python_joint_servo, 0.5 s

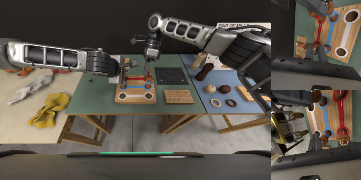R joints 84 18 -86 69 110 -97 -35, 449 -50 160, -41 18 -89, 91 0 -42, 0. L joints 89 37 -102 125 42 -67 1, 450 53 159, 60 -25 -76, -78 7 -63, 16. Torso joints 477. Base. Head 0 55. Camera 112 0 489, 57 0 -82, 0 -100 0
right.servo_j([1.460, 0.320, -1.501, 1.205, 1.913, -1.691, -0.618])
right.gripper.move(0.000)
left.servo_j([1.545, 0.653, -1.779, 2.181, 0.730, -1.170, 0.021])
left.gripper.move(0.016)
torso.move(0.477)
base.move(0.000, 0.000, 0.000)
head.move(0.000, 0.959)

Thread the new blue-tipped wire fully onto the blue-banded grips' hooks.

right.servo_j([1.463, 0.320, -1.500, 1.206, 1.915, -1.694, -0.616])
left.servo_j([1.258, 0.661, -1.993, 2.233, -0.458, -1.330, 0.289])
torso.move(0.475)
